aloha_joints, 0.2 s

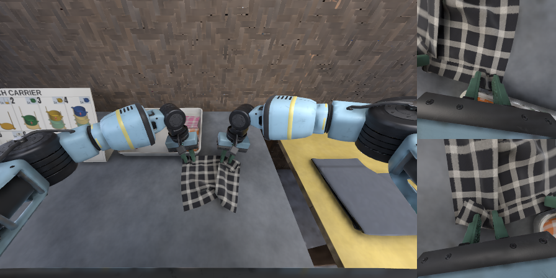R joints 120 21 -111 82 106 -65 56, 540 -72 831, -9 18 -98, 1 98 18, 24. L joints 104 24 -86 82 88 -81 58, 542 80 832, -9 -18 -98, -2 98 -18, 24. Torso joints 399. Base. Head 0 46. Camera 198 0 1304, 70 0 -72, 0 -100 0
[1.818, 0.423, -1.505, 1.437, 1.537, -1.409, 1.007, 0.22, 2.093, 0.369, -1.931, 1.434, 1.848, -1.131, 0.978, 0.22, 0.399, 0.000, 0.000, 0.000, 0.001, 0.799]

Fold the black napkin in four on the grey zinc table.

[1.842, 0.441, -1.490, 1.479, 1.544, -1.433, 1.033, 0.22, 2.126, 0.391, -1.916, 1.476, 1.849, -1.150, 1.000, 0.22, 0.399, 0.000, 0.000, 0.000, 0.001, 0.799]
